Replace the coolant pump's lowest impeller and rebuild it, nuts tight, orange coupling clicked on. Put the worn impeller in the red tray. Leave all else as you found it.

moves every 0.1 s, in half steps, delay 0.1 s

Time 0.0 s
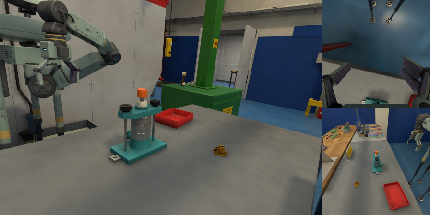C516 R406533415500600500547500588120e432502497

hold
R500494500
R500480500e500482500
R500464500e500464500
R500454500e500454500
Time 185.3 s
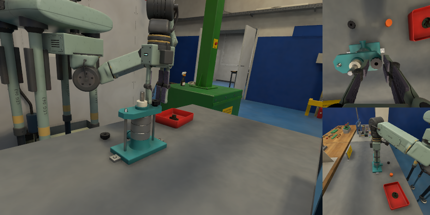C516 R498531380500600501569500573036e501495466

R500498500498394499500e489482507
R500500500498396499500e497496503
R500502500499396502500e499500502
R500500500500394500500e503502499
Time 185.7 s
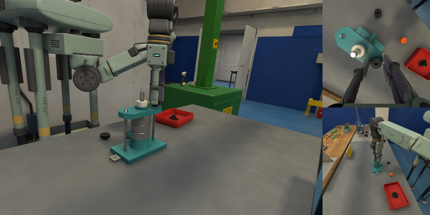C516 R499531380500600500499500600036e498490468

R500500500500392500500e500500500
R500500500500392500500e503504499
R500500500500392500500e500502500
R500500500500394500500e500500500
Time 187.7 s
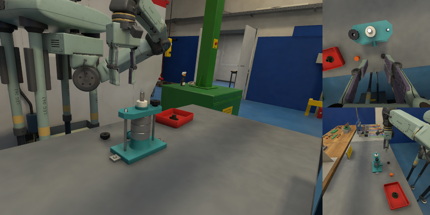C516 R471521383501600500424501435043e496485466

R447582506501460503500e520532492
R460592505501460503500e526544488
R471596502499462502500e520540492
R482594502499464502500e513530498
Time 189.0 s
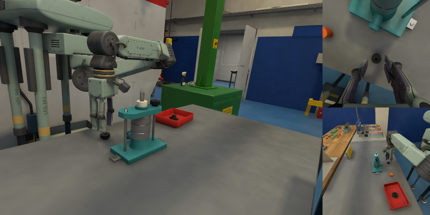C516 R458557384500600500468500405043e504500462

R500530500
R500536500
R500530500
R500516500
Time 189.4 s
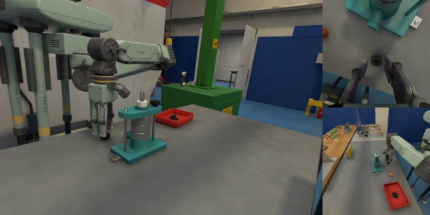C516 R458562384500600500468500405043e505502462

R500506500
hold
R500500500500498500460
R500500500500498500460
R500500500500500500460
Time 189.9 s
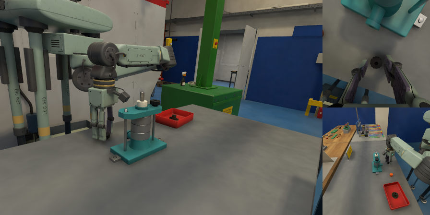C516 R458564384500600500469500405043e505503462

R500500500500500500461
hold
hold
hold
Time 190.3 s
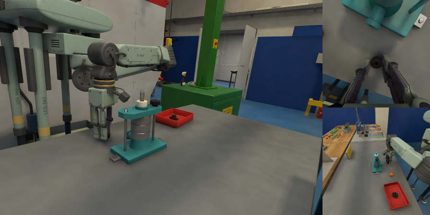C516 R458564384500600500469500405030e505503462

hold
hold
hold
hold
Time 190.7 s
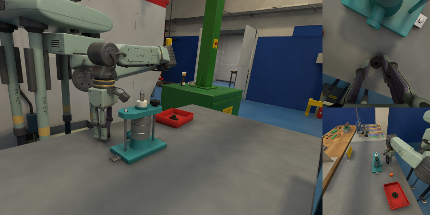C516 R458564384500600500469500405029e505503462

hold
R500488500
R500472500500498500500
R503450499500486500500
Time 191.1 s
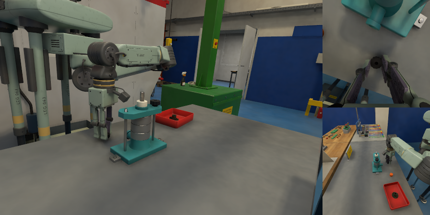C516 R458563384500600500469500405029e504502462

R503432497500472500500
R504424495500466500500e483460505
R507420492500464500500e491476495
R511422487500462500500e497488486
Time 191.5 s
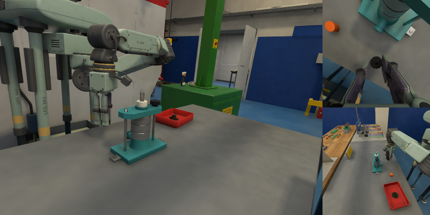C516 R459550384500600500485500401029e502495463

R514424484500462500500e490476486
R518428479502462501500e483462488
R523432472500464500500e489472477
R530440464500464500500e497488467
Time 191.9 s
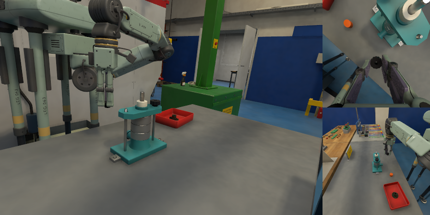C516 R463532380500600500517500401029e499489459

R539448457500464500500e493482466
R546460451500462500500e487472465
R546472449501464498500e486472467
R544484450499468497500e491482467
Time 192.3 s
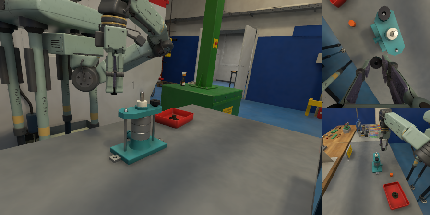C516 R470523372499600500540501408029e498486454

R540494455499472497500e502502465
R532510465498476499500e512522468
R525522471498478499500e513524477
R514528484500482500500
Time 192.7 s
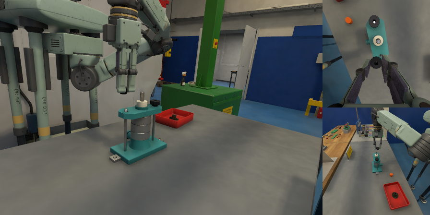C516 R479522361500600500560500420029e499487445

R505526493500486500500
R503516499
hold
hold
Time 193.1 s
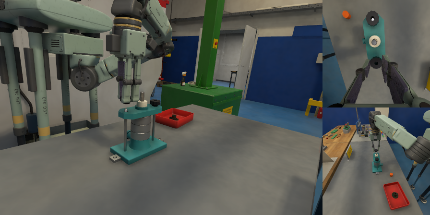C516 R480526360500600500566500425029e499488445

hold
R498506499
R498512499
R501514498
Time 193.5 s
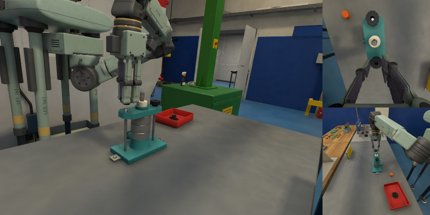C516 R480527360500600500566500425029e499488445

R500514500
R500514500
R500512500
hold
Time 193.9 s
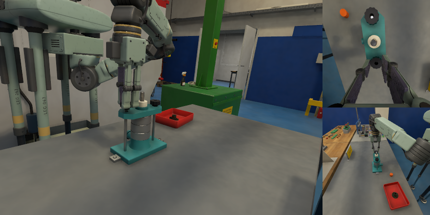C516 R480530360500600500566500425030e500489445

hold
hold
hold
R502502501500542500500
R502502501500586500500
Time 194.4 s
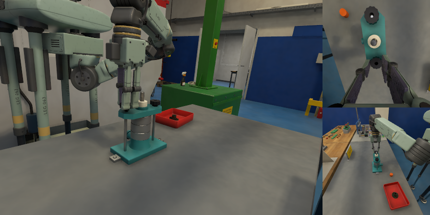C516 R480530360500600500564500423029e500489445

R502502501500606500500e519546483
R500502500500606500500
R500502500500606500500e507520492
R503502499500606500500e503510497
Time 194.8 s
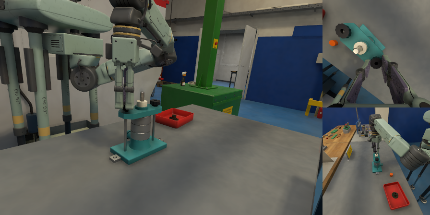C516 R480530360500600500495500400029e503497442

R503502499500608500500e499498502
R501502498500606500500
R501502498500608500500e499498502
R501502498500606500500e501502498
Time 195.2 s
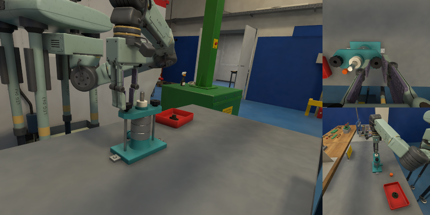C516 R480530360500600500419500441029e504498442

R501502498500606500500e499494504
R501502498500606500500
R499502497500604500500e499498502
R499502497499606502500e500502500
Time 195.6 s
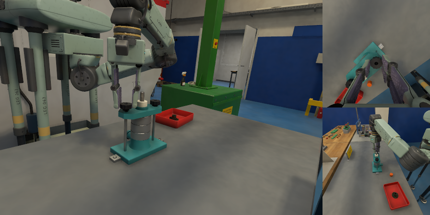C516 R480531360500600500400500505029e504499442

R499502497500608500500e499494504
R499502497500608500500e501504496
R498502499499606502500e499498502
R498502499499606502500e501504498
